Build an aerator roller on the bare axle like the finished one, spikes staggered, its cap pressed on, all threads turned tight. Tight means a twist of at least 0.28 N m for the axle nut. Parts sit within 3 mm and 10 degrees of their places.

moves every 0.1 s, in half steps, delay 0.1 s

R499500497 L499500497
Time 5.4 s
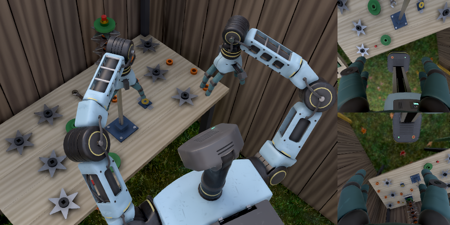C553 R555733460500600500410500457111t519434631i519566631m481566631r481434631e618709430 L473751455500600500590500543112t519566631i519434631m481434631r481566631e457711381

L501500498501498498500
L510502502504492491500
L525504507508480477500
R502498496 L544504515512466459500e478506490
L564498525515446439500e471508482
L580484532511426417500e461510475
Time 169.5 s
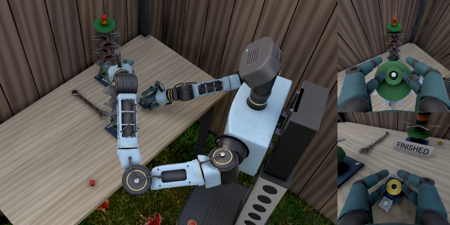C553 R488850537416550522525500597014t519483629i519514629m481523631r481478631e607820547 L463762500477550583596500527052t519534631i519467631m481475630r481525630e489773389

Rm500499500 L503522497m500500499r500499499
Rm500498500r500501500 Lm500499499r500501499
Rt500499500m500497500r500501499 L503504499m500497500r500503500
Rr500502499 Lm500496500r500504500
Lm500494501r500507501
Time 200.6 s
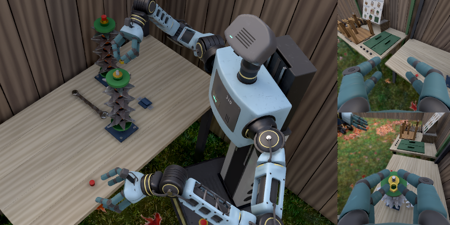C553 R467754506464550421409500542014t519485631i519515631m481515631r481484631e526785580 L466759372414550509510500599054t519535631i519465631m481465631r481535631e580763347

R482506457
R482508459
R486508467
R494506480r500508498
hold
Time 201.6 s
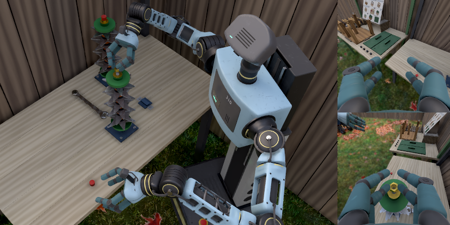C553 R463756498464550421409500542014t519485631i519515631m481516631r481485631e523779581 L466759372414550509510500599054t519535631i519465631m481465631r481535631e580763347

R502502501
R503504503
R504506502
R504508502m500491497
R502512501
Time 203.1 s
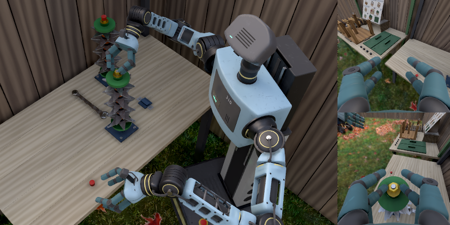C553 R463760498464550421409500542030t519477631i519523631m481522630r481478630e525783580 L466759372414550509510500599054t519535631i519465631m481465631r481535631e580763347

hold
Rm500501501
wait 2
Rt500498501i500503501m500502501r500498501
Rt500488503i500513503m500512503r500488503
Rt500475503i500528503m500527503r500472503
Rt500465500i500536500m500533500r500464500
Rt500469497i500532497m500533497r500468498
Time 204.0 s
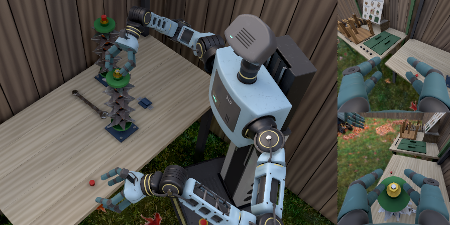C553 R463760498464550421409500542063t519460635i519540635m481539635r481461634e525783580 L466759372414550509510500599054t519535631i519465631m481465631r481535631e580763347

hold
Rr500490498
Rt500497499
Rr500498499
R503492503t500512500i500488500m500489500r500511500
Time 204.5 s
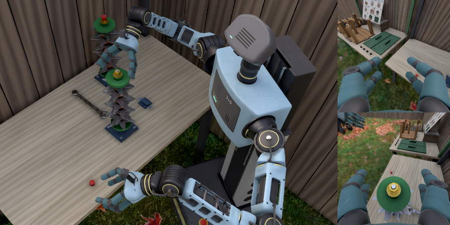C553 R463760498464550421409500542111t519434631i519565631m481566631r481435632e525783580 L466759372414550509510500599054t519535631i519465631m481465631r481535631e580763347

R506476507t500512500m500488500r500511500
R507460510502496501500t500511500i500489500m500489500r500511500
R506448511504490500500t500510499i500490499m500490499r500509499
R507452510508482497500t500511498i500489498m500490499r500510499
R505466504513472495500t500511494i500489495m500489497r500510497
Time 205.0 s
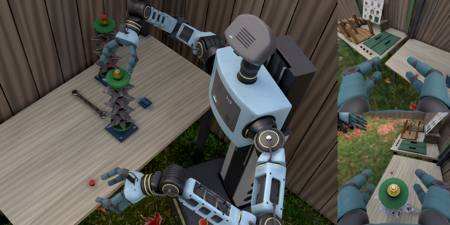C553 R464754499467551421408500539084t519450631i519551631m481551631r481449632e523779581 L466759372414550509510500599054t519535631i519465631m481465631r481535631e580763347

R503482499516464494500t500514486i500487487m500488489r500511490
R502494501518460495500t500516483i500483483m500484484r500515485e509356528
R502500501520458496500t500513486i500486485m500485484r500515484e530306520
R500502500521458498500t500509490i500490488m500488487r500512486
R501502494520456500500t500507495i500492493m500492491r500509490
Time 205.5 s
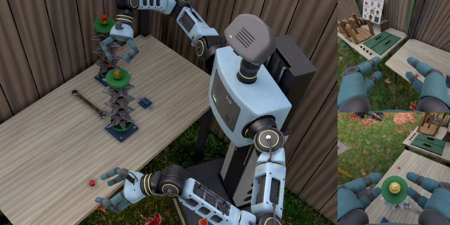C553 R464752500490562423401500513041t519472613i519529615m481531616r481468617e523754586 L466759372414550509510500599054t519535631i519465631m481465631r481535631e580763347

R501504489520454500500t500502498i500494496m500493495r500508494
R501504487519454502500t500503499i500497498m500498498r500503498
R503506488521454503500i500498499m500497499r500503499e458438448
R504506491520454505500t500504498i500498498m500498498r500502498e454458451
R505506494522454505500t500501500i500499500m500498500r500502500e457464450
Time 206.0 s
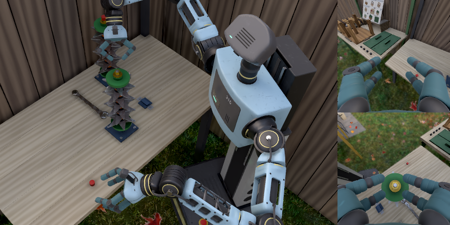C553 R465753498513573433402500481029t519477609i519523609m481524610r481476610e521727579 L466759372414550509510500599054t519535631i519465631m481465631r481535631e580763347

R507506494521454507500m500499500r500501500
R507506494520454509500
R507506494520454509500
R506506496519454511500
R508506497518454513500
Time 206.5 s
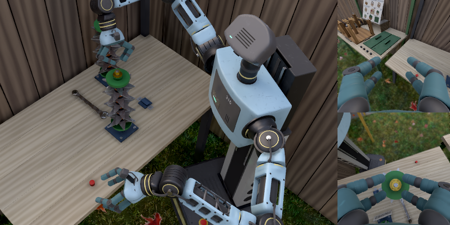C553 R466755497529584454415500447028t519478609i519522609m481522609r481478609e512719567 L466759372414550509510500599054t519535631i519465631m481465631r481535631e580763347

R508508497518454513500
R508508497516454514500
R507508499515454516500
R507506499514454517500
R508506502514456517500
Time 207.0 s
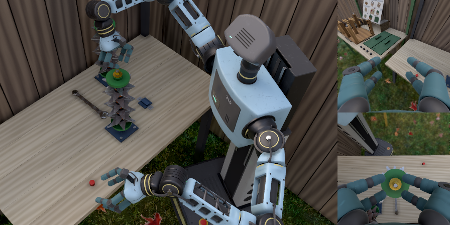C553 R467757497532591472434500424028t519478609i519522609m481522609r481478609e509716561 L466759372414550509510500599054t519535631i519465631m481465631r481535631e580763347

R508506502513456519500
R508508502511454518500
R508508502511454520500
R507508503508454521500
R507508503508454521500
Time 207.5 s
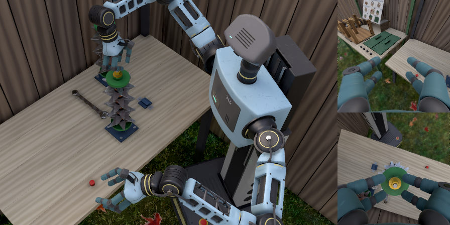C553 R468759498525596490462500407028t519478609i519522609m481522609r481478609e509713557 L466759372414550509510500599054t519535631i519465631m481465631r481535631e580763347

R506508505506454520500
R506508505505454522500
R505508504503456523500
R505508504501456522500
R504508506499456522500
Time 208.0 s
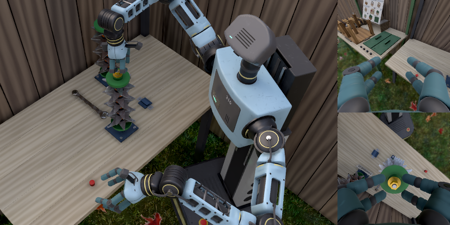C553 R468761498511599499494500400028t519478609i519522609m481522609r481478609e510713558 L466759372414550509510500599054t519535631i519465631m481465631r481535631e580763347

R504506506499462517500
R504504506498470514500
R503504503500480509500
hold
hold
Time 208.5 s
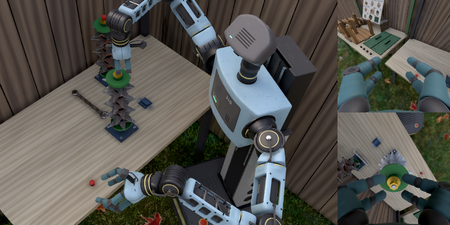C553 R468762499501600500517500402028t519478609i519522609m481522609r481478609e512714562 L466759372414550509510500599054t519535631i519465631m481465631r481535631e580763347

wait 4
R503500503
hold
hold
hold
R502510501
R502524501
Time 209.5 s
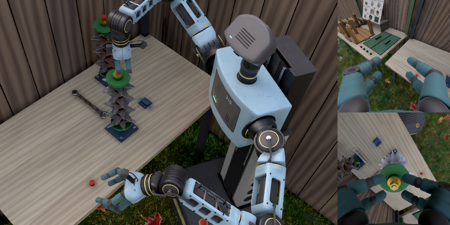C553 R468762500500600501518500402028t519478609i519522609m481522609r481478609e512714562 L466759372414550509510500599054t519535631i519465631m481465631r481535631e580763347

R502534501
R502536501t500505500i500495500m500495500r500505500
R502526501
Rt500505500i500495500m500495500r500505500
Rt500501499i500498499m500498499r500502499
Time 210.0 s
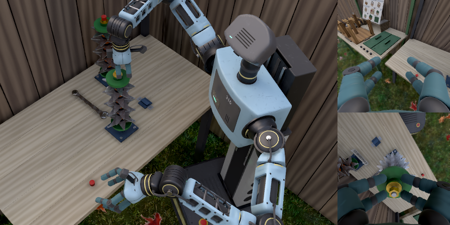C553 R468768500500600501518500402021t519482609i519519609m481519609r481481609e511716563 L466759372414550509510500599054t519535631i519465631m481465631r481535631e580763347

Rt500505497i500493496m500493496r500507496
Rt500502499i500497499m500497499r500503499
R503498499499508502500t500504498i500494497m500493497r500506497
R501498494499546502500t500499502i500501502m500500501r500500501
R502500486499592502500i500502502r500500501
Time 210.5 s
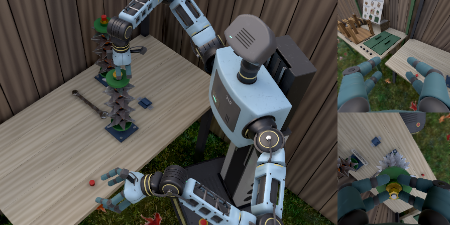C553 R468769499500600500516500401010t519487607i519513607m481516609r481485608e511715563 L466759372414550509510500599054t519535631i519465631m481465631r481535631e580763347

R498500481500626500500t500498502m500500501
R494500480498640499500m500499500
R489498482498646499500e495484473
R487498485499648502500r500501500e487498481
R483500488500648500500m500498499e480510486
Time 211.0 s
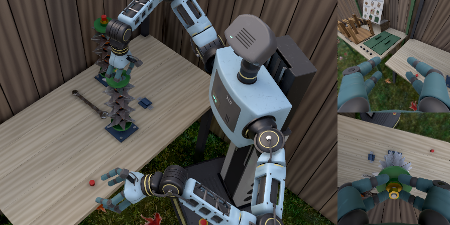C553 R467769496500600500441500419014t519485609i519515609m481517610r481483609e512711558 L466759372414550509510500599054t519535631i519465631m481465631r481535631e580763347

R481500494500648500500m500497499r500502500e482506485
R479500497499648502500e484508491
R479500502499646502500e488504492
R481500509499646502500m500497498r500502499e489508495
R482500511500648500500e493504497
